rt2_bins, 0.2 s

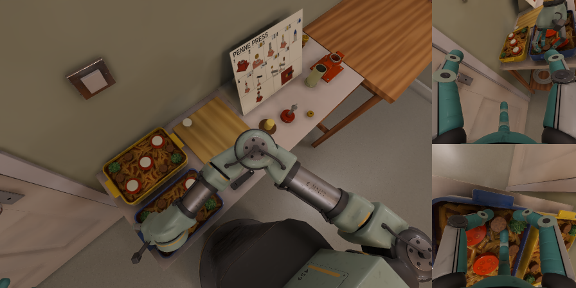R 437 220 63, 25 28 -92, 95 -24 19, 41, tips 0 -30 146, 23 14 145, -26 15 147. L 442 463 247, 57 -74 -34, -81 -58 -9, 142, tips 0 82 147, 71 -41 147, -71 -41 147. Base. Camera 331 96 840, 26 -28 -92, -61 -79 7

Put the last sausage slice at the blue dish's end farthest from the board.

0 129 127 137 128 128 128 180 128 128 128 128 128 128 128 128 128 128 128 128 128 128 128 0 128 128 128 128 128 128 128 128 128 128 128 128
